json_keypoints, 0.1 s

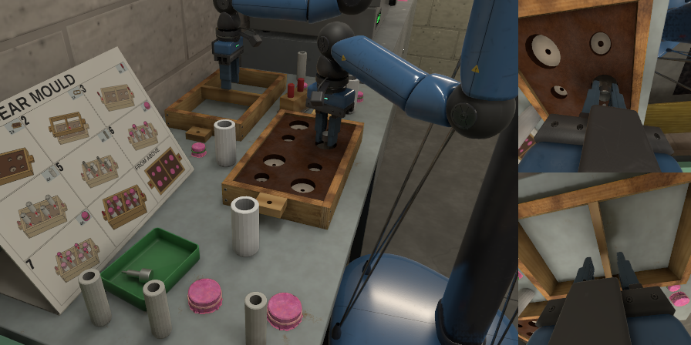R 619 -211 78, 0 0 -100, -12 -99 0, 44. L 312 31 65, 0 0 -100, -92 40 0, 21. Base. Camera 248 925 555, 20 -81 -55, -97 -24 0
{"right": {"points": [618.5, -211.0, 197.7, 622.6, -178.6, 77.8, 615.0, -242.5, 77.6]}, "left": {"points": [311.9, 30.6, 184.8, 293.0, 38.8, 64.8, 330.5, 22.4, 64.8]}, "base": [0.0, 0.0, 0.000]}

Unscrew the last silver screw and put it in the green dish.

{"right": {"points": [618.4, -211.0, 197.7, 622.5, -178.7, 77.8, 615.0, -242.6, 77.6]}, "left": {"points": [311.4, 29.9, 185.3, 302.1, 29.8, 65.3, 322.1, 31.0, 65.4]}, "base": [0.1, -0.1, 0.000]}
